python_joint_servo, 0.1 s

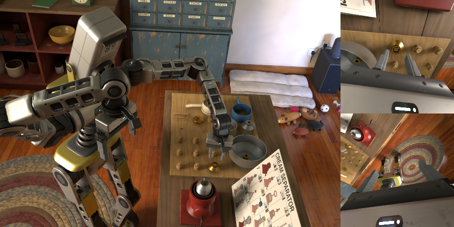R joints 158 35 -122 90 -39 105 -134, 354 -192 1330, 0 0 -100, 0 -100 0, 110. L joints 83 57 -103 93 -95 71 -27, 456 310 891, 0 0 -100, -90 -43 0, 44. Torso joints 465. Base. Camera 840 -676 2036, -41 63 -66, 82 57 4
right.servo_j([2.755, 0.620, -2.121, 1.571, -0.673, 1.833, -2.339])
right.gripper.move(0.110)
left.servo_j([1.445, 0.992, -1.792, 1.623, -1.658, 1.247, -0.477])
left.gripper.move(0.044)
torso.move(0.465)
base.move(0.000, 0.000, 0.000)

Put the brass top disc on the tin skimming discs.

right.servo_j([2.755, 0.620, -2.121, 1.572, -0.673, 1.833, -2.339])
left.servo_j([1.394, 0.991, -1.804, 1.585, -1.679, 1.191, -0.503])
